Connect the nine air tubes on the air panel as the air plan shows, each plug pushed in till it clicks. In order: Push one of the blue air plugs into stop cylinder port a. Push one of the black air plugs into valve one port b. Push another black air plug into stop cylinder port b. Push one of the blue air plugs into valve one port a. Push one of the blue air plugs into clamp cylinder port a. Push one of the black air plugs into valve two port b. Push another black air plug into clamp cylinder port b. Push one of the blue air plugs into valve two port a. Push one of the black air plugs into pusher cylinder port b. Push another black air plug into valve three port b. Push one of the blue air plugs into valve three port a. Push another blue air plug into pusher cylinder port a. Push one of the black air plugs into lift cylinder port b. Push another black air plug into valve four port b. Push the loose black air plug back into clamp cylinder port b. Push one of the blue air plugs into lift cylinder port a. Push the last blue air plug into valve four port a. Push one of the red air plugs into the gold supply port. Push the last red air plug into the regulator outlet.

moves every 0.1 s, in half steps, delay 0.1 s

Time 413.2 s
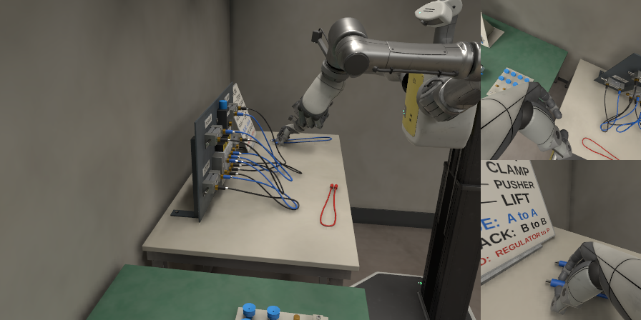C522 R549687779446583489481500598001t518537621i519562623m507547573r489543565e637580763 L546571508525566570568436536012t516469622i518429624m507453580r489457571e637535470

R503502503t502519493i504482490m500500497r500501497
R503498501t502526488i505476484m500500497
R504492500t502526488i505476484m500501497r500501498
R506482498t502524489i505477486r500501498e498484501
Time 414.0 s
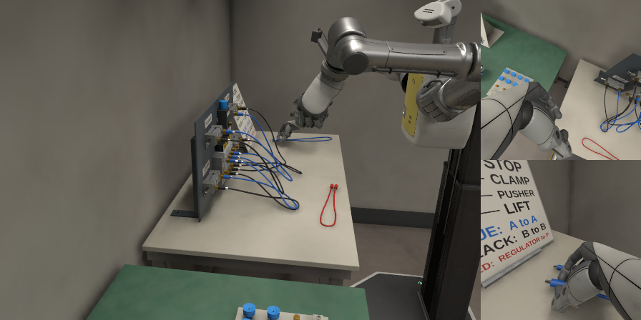C522 R552679778446583489481500598001t518538622i520562623m507549566r489546560e641573765 L546571508525567570568436536012t516469622i518429624m507453580r489457571e637535470

R524450480500502500500t501514494i502485492m500500501
R528446472500504500500t501517493i502483490
R536444460498508501500t502520491i504480488
R543442449498512501500t502522490i505478486r500500501
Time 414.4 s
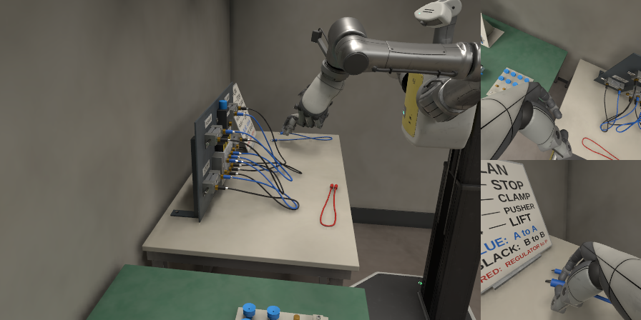C522 R558668772445583491484500599001t518539621i520562623m507549567r489547559e648565767 L546571509525567570568436536012t516469622i518429624m507453580r489457571e637535470

R549440438500514500500t503525488i504476484
R553438432500516500500t503526488i506475484e517466500
R556438429499518498500t503526488
R556438429499518498500t503526488
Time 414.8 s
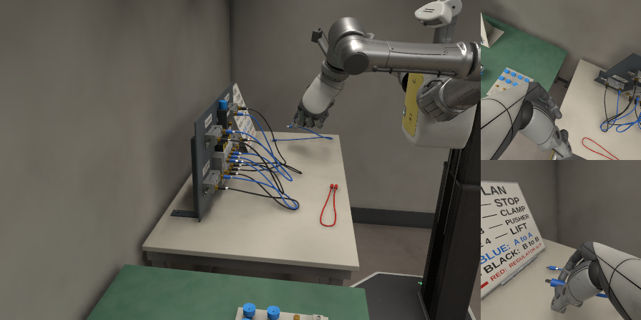C522 R568655759444583498496500600000t518539621i519561623m507549567r489547560e653558767 L546571508525566570568436536012t516469622i518429624m507453580r489457571e637534470

R557438426500518500500t503526488
R557438426500520500500t503526488
R555436427498520501500t503526487
R554438428497518499500t503526487
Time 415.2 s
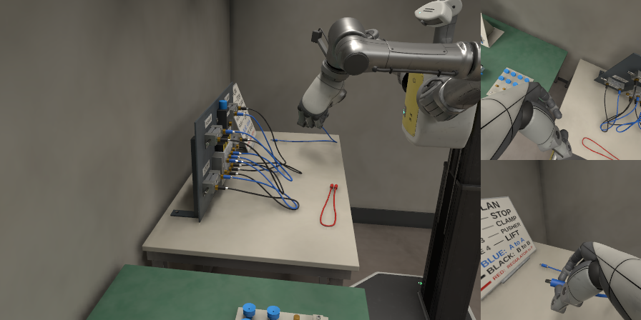C522 R580642744444583505510500600000t518539621i519561623m507549567r489547560e654554767 L546571508525567570568436536012t516469622i518429624m507453580r489457571e637534470

R552436430499518498500t503526487
R547434433500516500500t503526488
R530434439500514500500t503526488
R509436445497510499500t503526488
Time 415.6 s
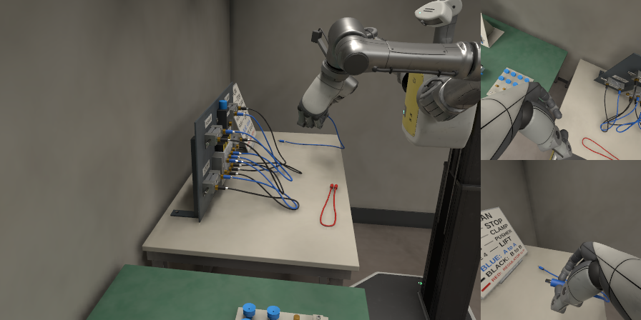C522 R589628730445583511521501598000t518539621i519561623m507549567r489547560e649552765 L546571508525567570568436536012t516469622i518429624m507453580r489457571e637535470

R476446449493506498500t503526487e443480481
R452462452489502500500t503526487
R431486449485500501500t502526487
R420510449482498503500t502526488
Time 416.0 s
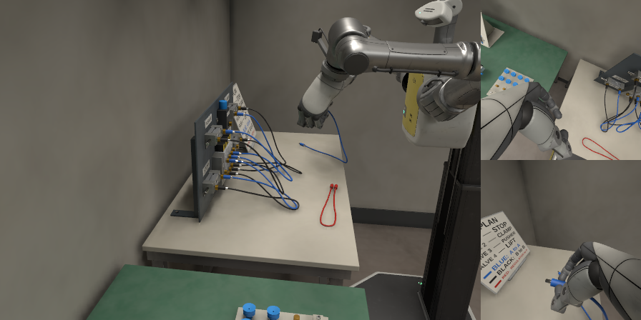C522 R581620719446584507523507597000t518539621i519561623m507549567r489547560e636550761 L546571508525567570568436536012t516469622i518429624m507453580r489457571e637535470

R417530451480496503500t502526488
R417540453480496503500t502526488
R419546456478496504500t502526487
R420550458478496504500t502526487
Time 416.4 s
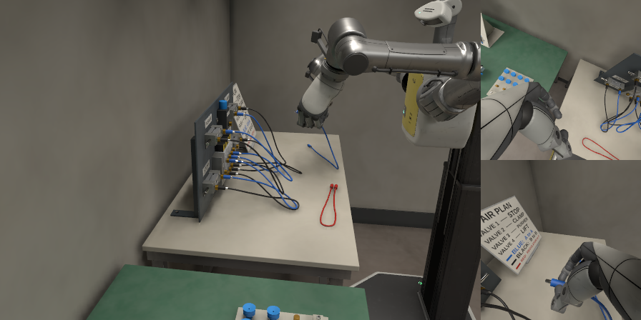C522 R560629707444583492521523595000t518539621i519561623m507549567r489547560e623556756 L546571508525567570568436536012t516469622i518429624m507453580r489457571e637534470

R420552460477496502500t502526487e455536479
R418554461479496502500t502526488
R418554465480496503500t502526488
R417556468478496504500t502526488
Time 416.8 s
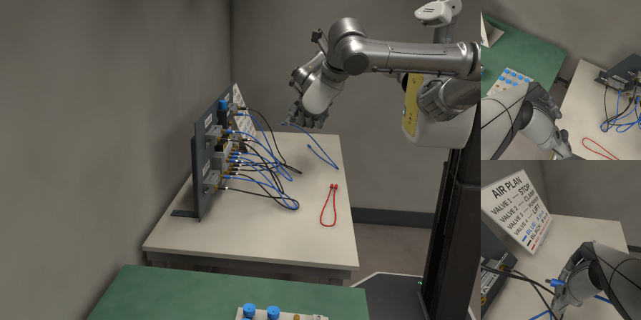C522 R545639699444581481519535592000t518539621i519561623m507549567r489547560e613565751 L546571508525567570568436536012t516469622i518429624m507453580r489457571e637535470

R415556473478496504500t502526487
R413554476478496504500t502526487
R415550479480496503500t502526487
R417546485482496505500t503527487i506475483
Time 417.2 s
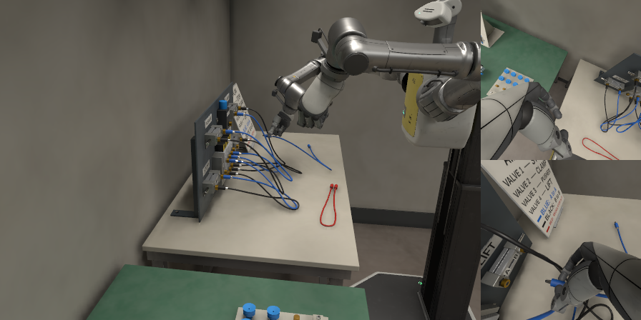C522 R524652692444576467516550585000t518539621i519561623m507549567r489547560e606575745 L546571508525567570568436536012t516469622i518429624m507453580r489457571e637534470

R422538492484498504500t503527487
R432532496486498503500t503527487
R447522501491498504500t503527487
R463514504t503527487
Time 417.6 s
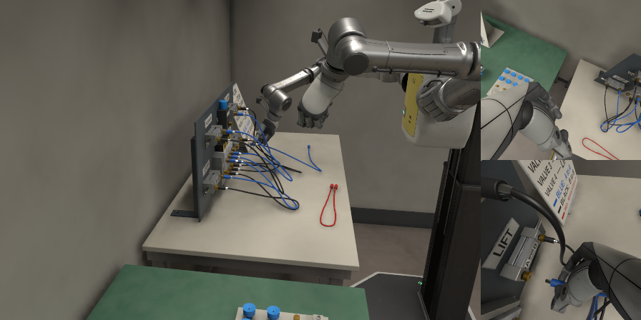C522 R511658691443572460515557581000t518539621i519561623m507549567r489547560e601582740 L546571508525567570568436536012t516469622i518429624m507453580r489457571e637534470

R476508505497500503500t502525489i505476485
R486504503t502520492i504481489m500500499r500501499
Rt501514495i503486493r500501498
Rt501512496i502488494
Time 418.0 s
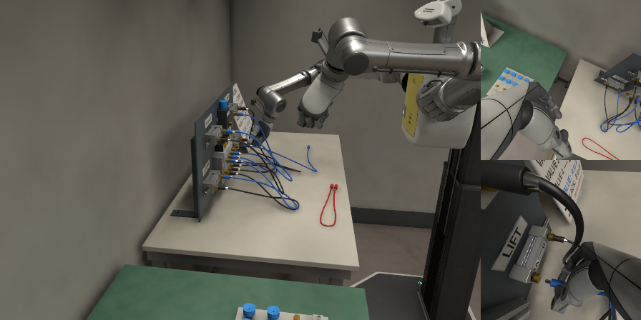C522 R508658691443571459514557581001t518538622i520561623m507549567r489547560e600583738 L546571508525566570568436536012t516469622i518429624m507453580r489457571e637534470

R501500502t501512496r500499500
Rt501513496m500500501
Rt501513495
Rt501513495
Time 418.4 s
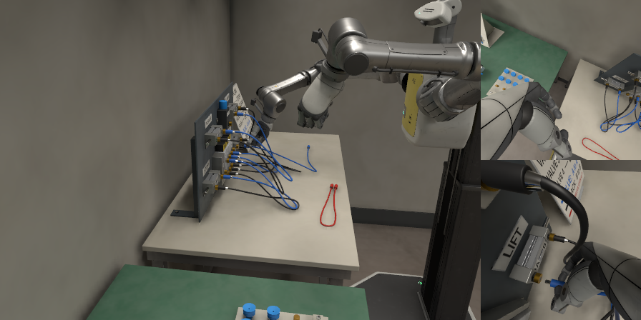C522 R508659691442571459514557581001t518538622i519561623m507549567r489546559e600584738 L546571508525566570568436536012t516469622i518429624m507453580r489457571e637534470

Rt501514495
Rt501513495
Rt501513495
Rt501513495
Rt501513495
Rt501513495
Rt501513495
R499502503t501513495
R493504505t501513495
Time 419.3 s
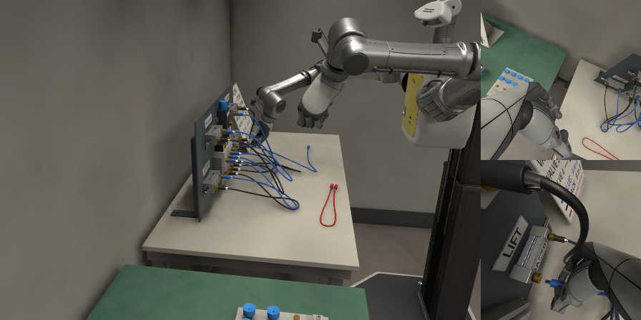C522 R507659691442571460514557581001t518538622i519561623m507549567r489546559e599584738 L546571508525566570568436536012t516469622i518429624m507453580r489457571e637534470

R489504504t501513495
R489502504t501513495
R491500504t501513495
R493498503t501513495
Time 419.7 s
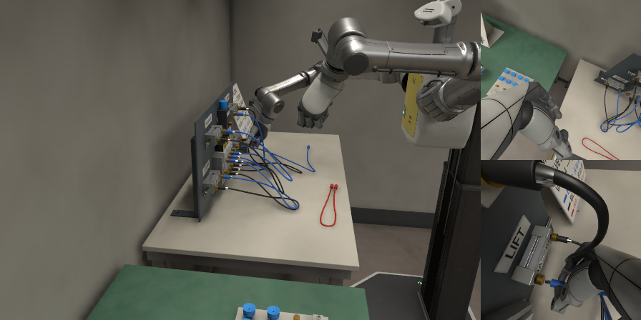C522 R505660692443571459514557581001t518538622i519561623m507549567r489546559e598584736 L546571508525566570568436536012t516469622i518429624m507453580r489457571e637534470

R494498502t501513495
Rt501513495
R498500501t501516494i503485492r500500501
Rt502519493i504483491
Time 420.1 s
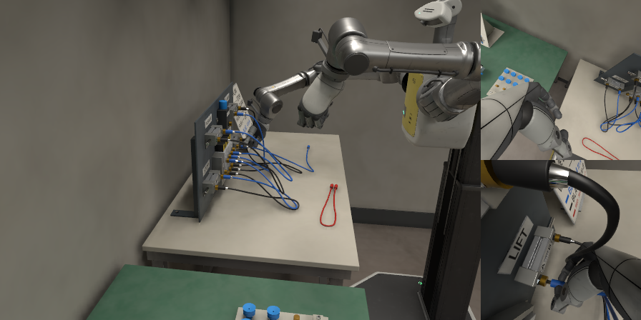C522 R504660692442571459514557581001t518538622i519561623m507549567r489546559e598585736 L546571508525566570568436536012t516469622i518429624m507453580r489457571e637534470

Rt502521491i504480489
Rt503524489i505478486
Rt503528486i506474483
R498498501t503528486i506474482
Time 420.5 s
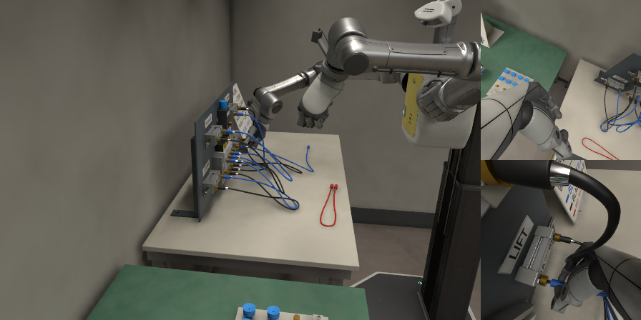C522 R504660692442571459514557581000t518538622i519561623m507549567r489546560e598585736 L546571508525566570568436536012t516469622i518429624m507453580r489457571e637534470

R496496500t503528486
R492496501t503528486
R488496502t503528486i506474483
R486496503t503528486
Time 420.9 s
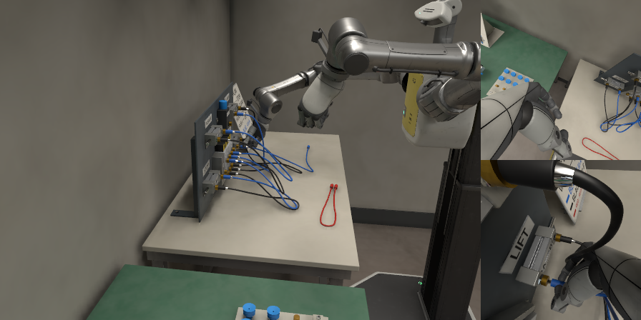C522 R503659692443571460514557581000t518539622i519561623m507549567r489546560e597585735 L546571508525566570568436536012t516469622i518429624m507453580r489457571e637534470

R484494504t503528486
R482496505t503528486
R482496503t503528486
Rt503528487
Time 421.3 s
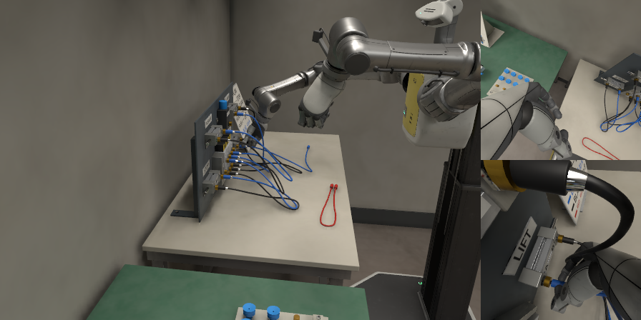C522 R502659692443571460514557581000t518538622i519561623m507549567r489546560e597585734 L547571508525566570568436536012t516469622i518429624m507453580r489457571e637535470

Rt503528487
Rt503528487
Rt503528486
Rt503528486
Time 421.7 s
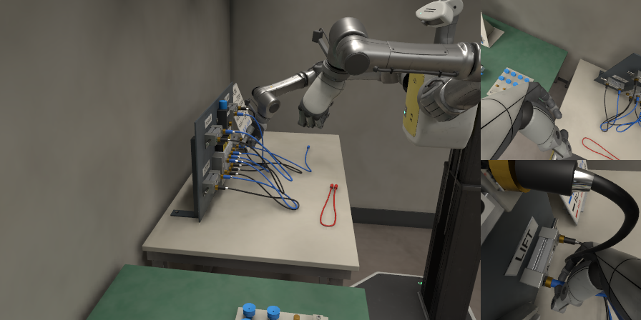C522 R501659692443571460514557581000t518539622i519561623m507549567r489546560e596585734 L546571508525566570568436536012t516469622i518429624m507453580r489457571e637535470

Rt503528486
Rt503528486i506475483
R499496503t502520491i504482489m500499503r500499502
R504496500t500505497i501497497m500498508r500499506
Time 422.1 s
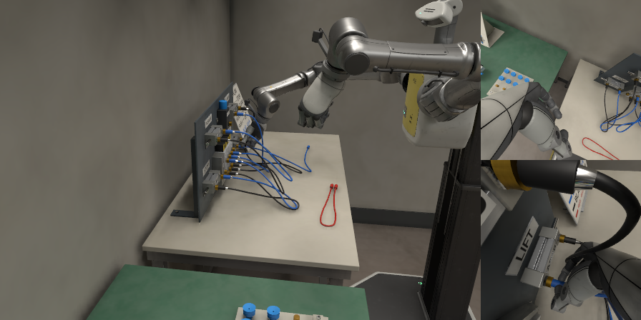C522 R501659692443571460514557581000t518539622i519561623m507549567r489546560e597585734 L547571508525566570568436536012t516469622i518429624m507453580r489457571e637535470

R504496500t499493500i499508500m500499507r500496508
R504496500t499492500i499510501r500497508
R510494503t498491501i498510502m500500502r500499506
R516490502t499495501i499508502m500500502
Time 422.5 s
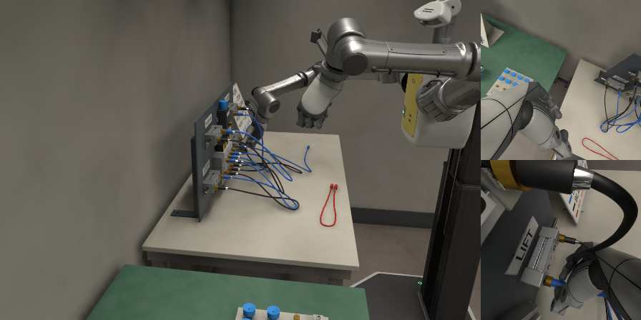C522 R502659692442571459514557581009t517533622i518569623m507547575r489542569e597584735 L546571508525566570567436536012t516469622i518429624m507453580r489457571e637534470

R524484501t500499500m500500505
R533476502t500501500i500502500
R546464502
R559454503i500498499
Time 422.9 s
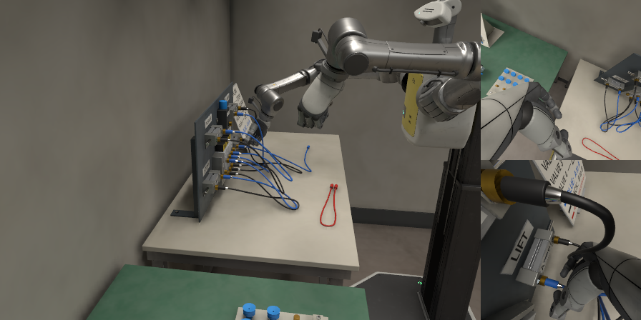C522 R507655692442571460514557581014t516530622i517575624m507547579r489544572e601581740 L546571508525566570568436536012t516469622i518429624m507453580r489457571e637534470

R574444504i500497499
R582438503i500496499e542454542
R587434503e543448539
R591434503i500498500
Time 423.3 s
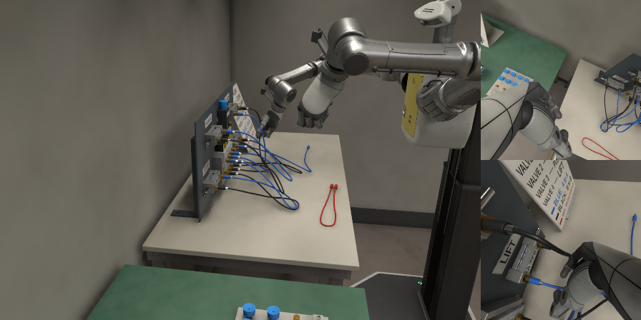C522 R522644693442570460514558581013t516531622i518572623m507547580r489544572e610571749 L546571508525566570568436536012t516469622i518429624m507453580r489457571e638534470

R591434503
R591434503
R591434503
R587434503
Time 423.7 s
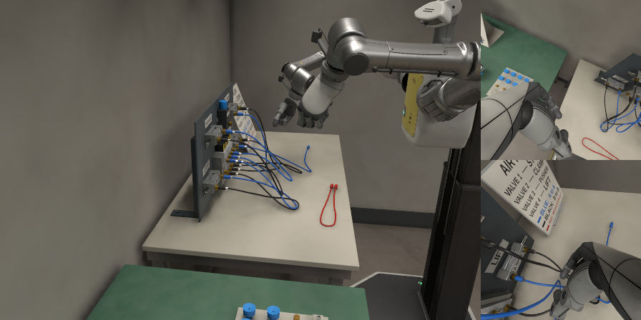C522 R541630693442571460514557581012t516531622i518570623m507547580r489544572e622562756 L546571508525566570568436536012t516469622i518429624m507453580r489457571e637534470

R576444503
R563454502
R546468502
R529478502
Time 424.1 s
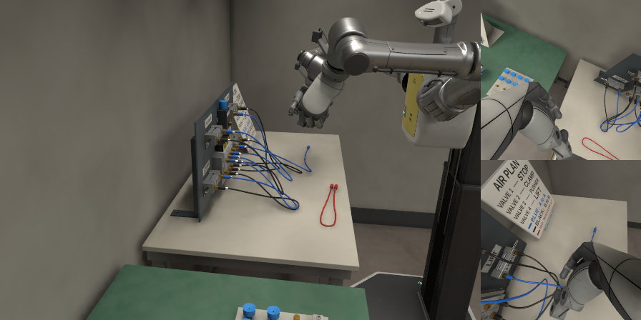C522 R556619693442571460514557581012t516531622i518570623m507547580r489544572e631556760 L546571508525566570568436536012t516469622i518429624m507453580r489457571e637534470

R515488501
R506496500
hold
hold
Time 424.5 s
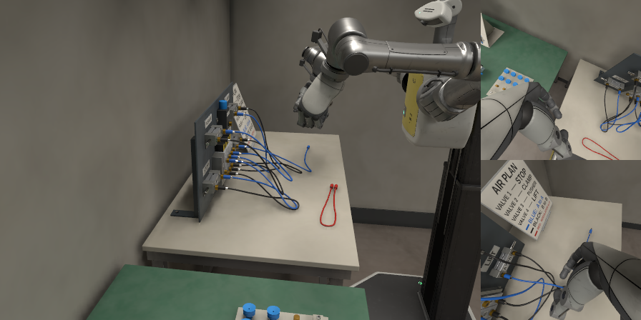C522 R558618693442571459514557581012t516531622i518570623m507547580r489544572e632555760 L546571508525566570568436536012t516469622i518429624m507453580r489457571e637535470

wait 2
R503498503
hold
R503500503
hold
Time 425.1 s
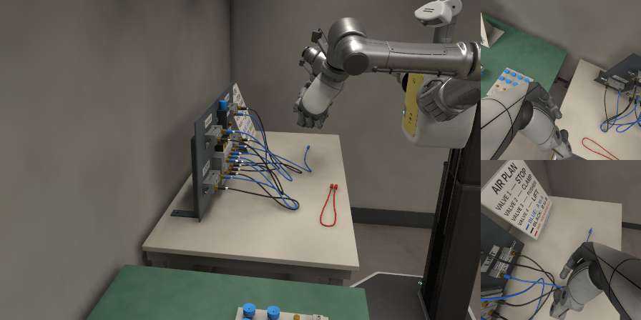C522 R558618694442571459514558581012t516531622i518570623m507547580r489544572e632555760 L546571508525566570568436536012t516469622i518429624m507453580r489457571e637534470

hold
hold
R508500510502506499500
R515502522504514499500
R523508538508524499500
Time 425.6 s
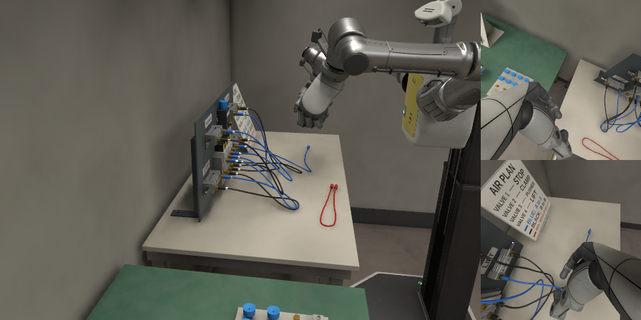C522 R559618696441572463518556581012t516531622i518570623m507547580r489544572e633555761 L546571508525566570568436536012t516469622i518429624m507453580r489457571e637534470

R528514551512534498500
R533522564516544496500e495500498
R537530569519552493500
R539538573520556490500
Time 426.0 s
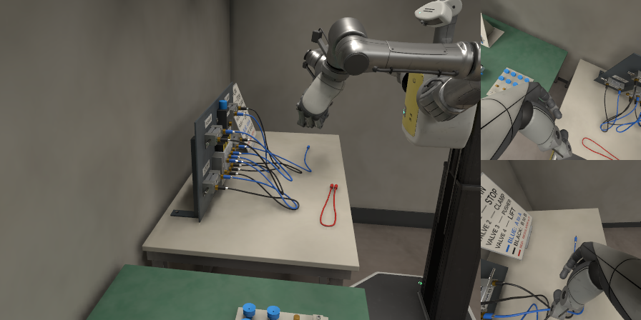C522 R566623709436576489543547577012t516531622i518570623m507547580r489544572e633555761 L546571508525566570568436536012t516469622i518429624m507453580r489457571e637534470

R537544574519556488500
R534548572516556487500
R533552569516556487500
R530558568516556485500
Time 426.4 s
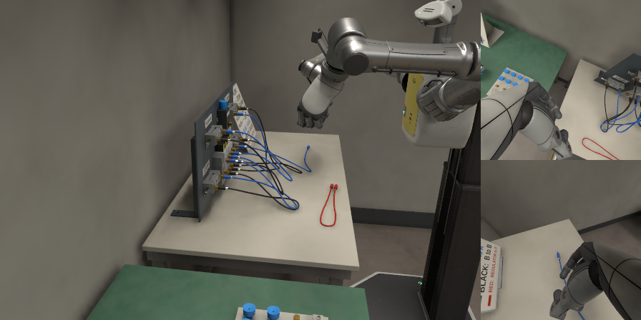C522 R573633725445580522574534558012t516531622i518570623m507547580r489544572e630561760 L546571508525566570568436536012t516469622i518429624m507453580r489457571e637534470

R530560566513556484500e475526490
R527564565511556483500e472518487
R526566561510554481500e468520484
R523570560507554480500e468528484
